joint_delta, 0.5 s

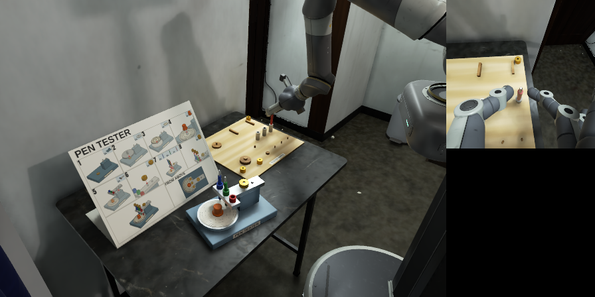R joints 11 60 -26 121 -1 -51 136, 552 -347 112, 59 -39 -71, -55 -84 0, 24, tips 0 -25 176, 30 125 157, 0 23 178, -30 121 161. Torso joints 872. Base. Camera 368 853 745, 27 -78 -57, -95 -32 -1

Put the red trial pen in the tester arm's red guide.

R503509504495505495499482t500509500i500500500m500490500r500504496 B500500500
